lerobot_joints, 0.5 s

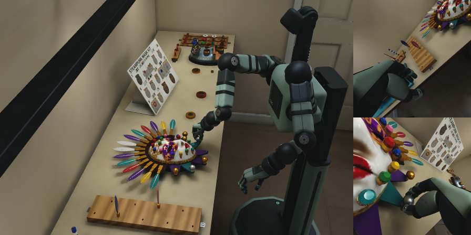R joints 117 -17 45 94 73 -16 75, 460 -67 64, 0 1 -100, 40 -92 -1, 18, tips 13 23 105, 20 53 106, 5 54 105, -8 36 47. L joints 159 10 -70 123 -57 -17 -49, 354 439 240, 0 1 -100, -98 18 0, 27, tips 13 -20 104, 18 -58 105, 3 -59 105, -10 -59 102. Torso joints 773. Base. Camera 708 1356 1249, -8 -80 -59, -99 11 -1
{"right_j1.pos": 116.8, "right_j2.pos": -17.0, "right_j3.pos": 44.6, "right_j4.pos": 93.7, "right_j5.pos": 73.4, "right_j6.pos": -16.0, "right_j7.pos": 74.7, "right_grip.pos": 22, "right_thumb_x.pos": 12.9, "right_thumb_y.pos": 23.3, "right_thumb_z.pos": 104.5, "right_index_x.pos": 19.6, "right_index_y.pos": 53.3, "right_index_z.pos": 105.6, "right_middle_x.pos": 5.1, "right_middle_y.pos": 54.4, "right_middle_z.pos": 104.9, "right_ring_x.pos": -8.2, "right_ring_y.pos": 35.6, "right_ring_z.pos": 47.2, "left_j1.pos": 158.5, "left_j2.pos": 9.5, "left_j3.pos": -70.0, "left_j4.pos": 123.2, "left_j5.pos": -56.8, "left_j6.pos": -17.3, "left_j7.pos": -49.0, "left_grip.pos": 33, "left_thumb_x.pos": 12.6, "left_thumb_y.pos": -19.6, "left_thumb_z.pos": 104.3, "left_index_x.pos": 17.6, "left_index_y.pos": -58.4, "left_index_z.pos": 105.3, "left_middle_x.pos": 3.0, "left_middle_y.pos": -59.1, "left_middle_z.pos": 104.9, "left_ring_x.pos": -10.4, "left_ring_y.pos": -59.0, "left_ring_z.pos": 102.0, "t1.pos": 772.7, "forward.pos": 0.0, "left.pos": 0.0, "turn_left.pos": 0.0}

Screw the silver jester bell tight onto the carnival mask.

{"right_j1.pos": 115.8, "right_j2.pos": -19.6, "right_j3.pos": 42.6, "right_j4.pos": 87.8, "right_j5.pos": 74.6, "right_j6.pos": -24.2, "right_j7.pos": 79.5, "right_grip.pos": 3, "right_thumb_x.pos": 13.7, "right_thumb_y.pos": 37.1, "right_thumb_z.pos": 100.8, "right_index_x.pos": 18.4, "right_index_y.pos": 45.2, "right_index_z.pos": 103.1, "right_middle_x.pos": 5.0, "right_middle_y.pos": 48.3, "right_middle_z.pos": 102.5, "right_ring_x.pos": -8.2, "right_ring_y.pos": 35.2, "right_ring_z.pos": 47.6, "left_j1.pos": 158.5, "left_j2.pos": 9.8, "left_j3.pos": -70.1, "left_j4.pos": 123.3, "left_j5.pos": -56.8, "left_j6.pos": -17.2, "left_j7.pos": -49.2, "left_grip.pos": 33, "left_thumb_x.pos": 12.6, "left_thumb_y.pos": -19.3, "left_thumb_z.pos": 104.3, "left_index_x.pos": 17.6, "left_index_y.pos": -58.9, "left_index_z.pos": 105.3, "left_middle_x.pos": 3.0, "left_middle_y.pos": -59.2, "left_middle_z.pos": 104.8, "left_ring_x.pos": -10.3, "left_ring_y.pos": -59.1, "left_ring_z.pos": 102.6, "t1.pos": 773.8, "forward.pos": -0.1, "left.pos": -0.1, "turn_left.pos": 0.0}
